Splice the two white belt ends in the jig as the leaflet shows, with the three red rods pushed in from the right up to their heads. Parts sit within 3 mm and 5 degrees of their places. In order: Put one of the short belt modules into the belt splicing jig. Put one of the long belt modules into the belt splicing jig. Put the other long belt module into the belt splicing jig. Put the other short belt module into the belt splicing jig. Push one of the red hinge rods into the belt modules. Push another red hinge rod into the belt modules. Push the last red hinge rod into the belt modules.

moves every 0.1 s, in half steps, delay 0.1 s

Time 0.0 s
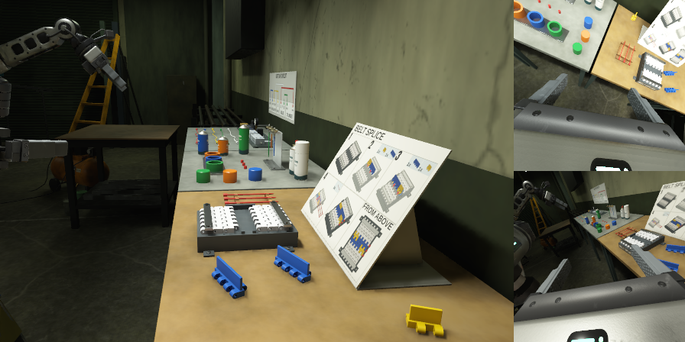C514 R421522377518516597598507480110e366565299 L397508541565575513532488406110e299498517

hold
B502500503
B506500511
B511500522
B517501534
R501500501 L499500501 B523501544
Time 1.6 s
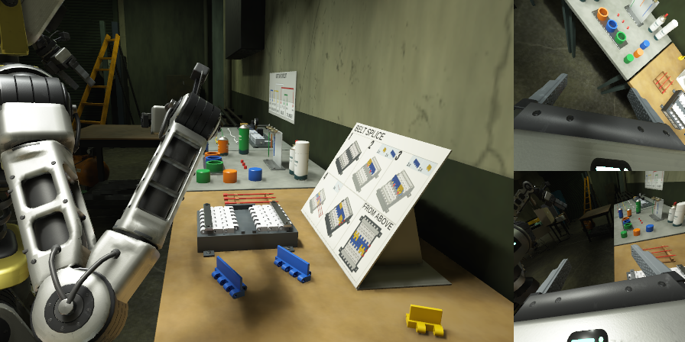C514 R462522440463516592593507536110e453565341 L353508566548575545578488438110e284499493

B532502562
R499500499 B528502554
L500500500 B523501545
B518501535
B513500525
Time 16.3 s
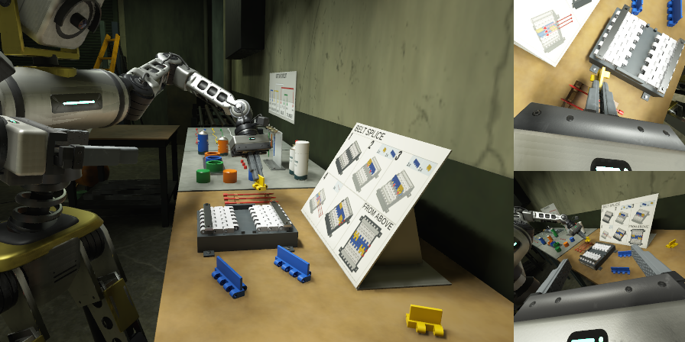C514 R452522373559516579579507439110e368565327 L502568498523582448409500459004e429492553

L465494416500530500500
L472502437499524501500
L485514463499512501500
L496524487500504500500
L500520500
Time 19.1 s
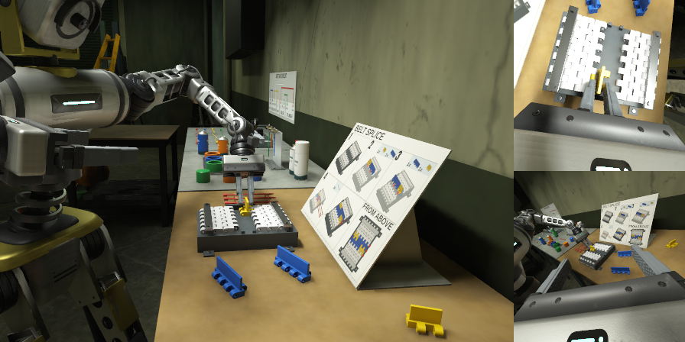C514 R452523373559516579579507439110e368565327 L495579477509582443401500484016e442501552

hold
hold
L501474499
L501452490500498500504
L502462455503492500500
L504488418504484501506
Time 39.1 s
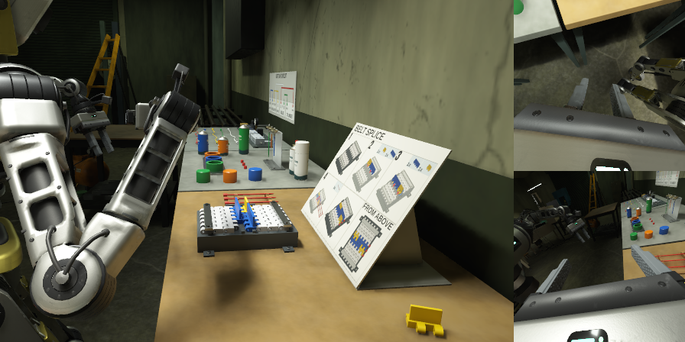C514 R448522450461516591592507538110e445564355 L383558532543589484465500406041e287501532

R523488497496508499497
R548480493494520497493
R569488489490528496500
R582504484487532496496
R589520477487536496500
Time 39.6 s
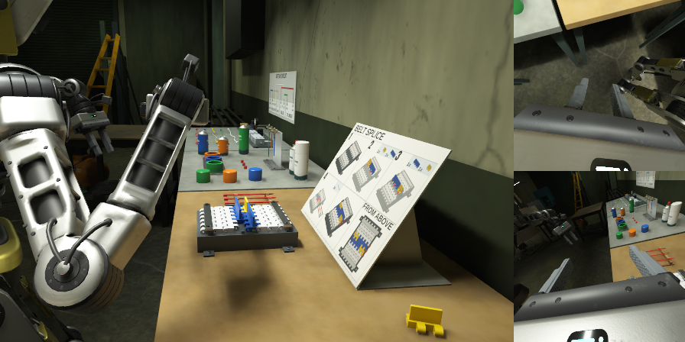C514 R459520448476522595597507523099e448560353 L382558532543589484465500406041e287501532

R589530472489536497495
R586532469487536499500
R586534469487536499496
R583536469486536500500
R577536469486536500495
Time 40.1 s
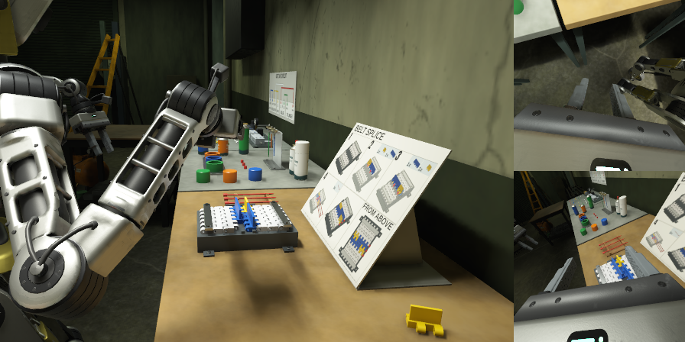C514 R483528441509533594599506488090e445558348 L382558532543589484465500406041e287501531

R567536468486536500500
R559536465486536503496
R553536465487536504500
R552534464487536504496
R557536461487536504500
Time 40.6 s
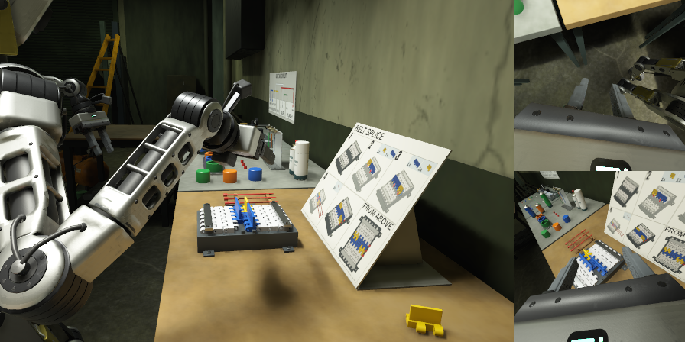C514 R501538431538545581589505455077e442557344 L382558532543589484465500406041e287501531

R564536456487536504495
R567536454487536507500
R568536452489536509496
R568534449489536509500
R567536448490536510495
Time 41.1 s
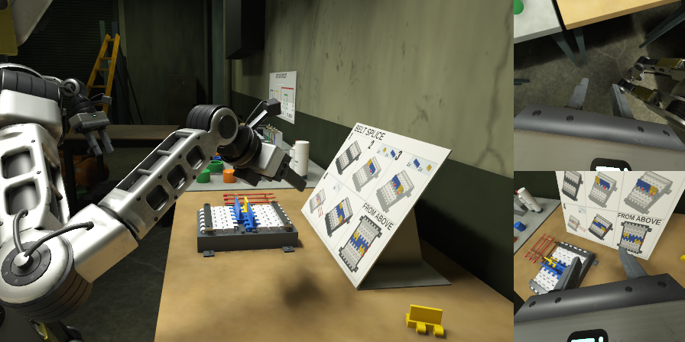C514 R519548419559557558568504427068e443555343 L382558532543589484465500406041e287501531

R566534446490536510500
R563536444490536510496
R563534441493536510500
R561534439495536511496
R558534440495536511500
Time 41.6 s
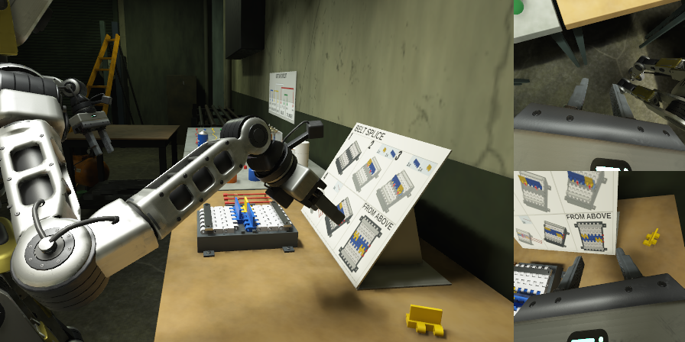C514 R536558403568567531540503408055e448552344 L382558532543589484465500406041e287501531

R557534438495536511495
R557534438496536513500
R554534438496536513496
R551536441496536513500
R547536445499536513496
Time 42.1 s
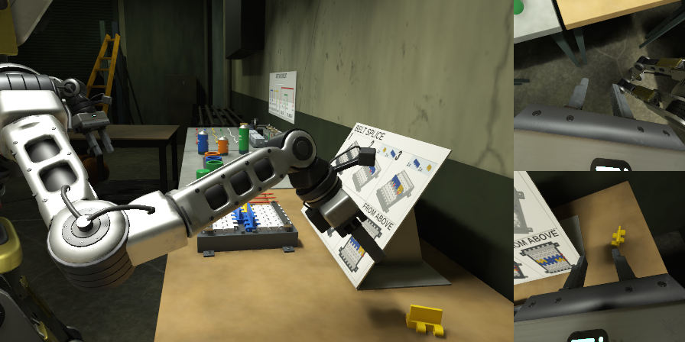C514 R552567386565576505506501400046e456547347 L382558532543589484465500406041e287501531

R540538453499534513500
R535542461500532511500
R522540474500526508500
R510534487500516506500
R503520494500508503500e506498506
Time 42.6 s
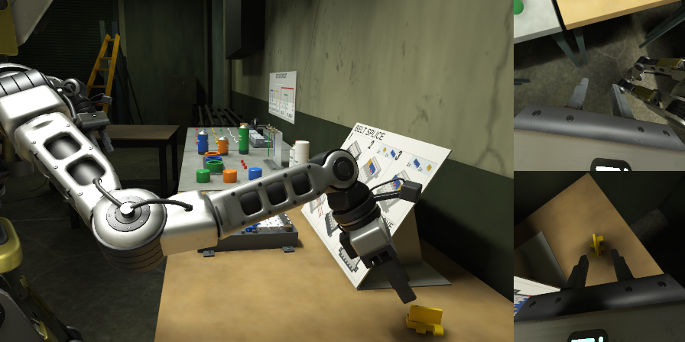C514 R561579376555582487477500403042e465546357 L382558532543589484465500406041e287501531

R501506499500502500497
R500498500500500500497
hold
hold
R510510510
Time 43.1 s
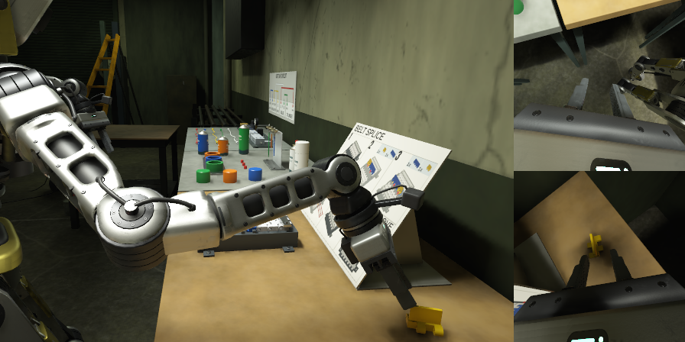C514 R561580376554583486476500403039e465546356 L382558532543589484465500406041e287501531

R520522517500500500489
R523528514e515500522
R521528504500500500492e512494514
R517524497e510496513
R514522497
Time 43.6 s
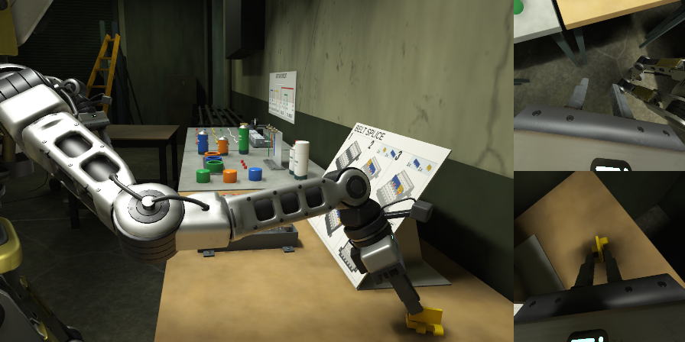C514 R566586378554583486476500403020e468546361 L382558532543589484465500406041e287502531

hold
hold
R500500500
R500500500500500500480
hold
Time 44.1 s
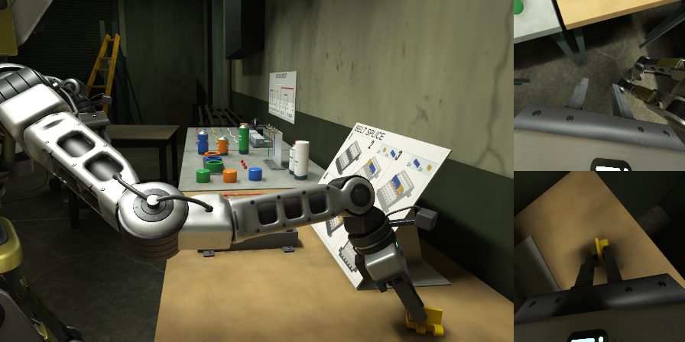C514 R568588377554583486476500403020e469546363 L382558532543589484465500406041e287501531

R500500500
hold
hold
hold
R500476500500494500500
R499452501500488500500
